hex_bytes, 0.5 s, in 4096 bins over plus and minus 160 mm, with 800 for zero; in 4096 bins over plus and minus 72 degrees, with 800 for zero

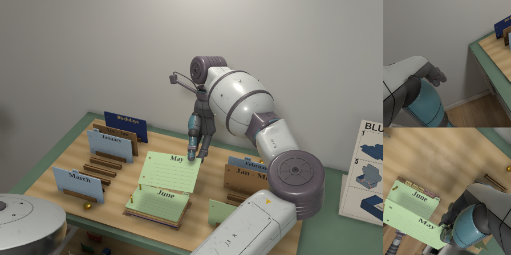R 9 783 892, -26 49 -83, 29 86 42, 0, tips 21 48 153, 33 66 155, 9 67 154. L -710 742 991, 0 100 0, -21 0 -98, 119, tips 21 13 152, 30 -130 154, 6 -130 154. Base. Camera 985, 0 61 80, 100 -1 0

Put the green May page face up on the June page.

9C69D294BA487BC82DFFF800800800800800800800800800800800800800800800000800800800800800800800800800800800800
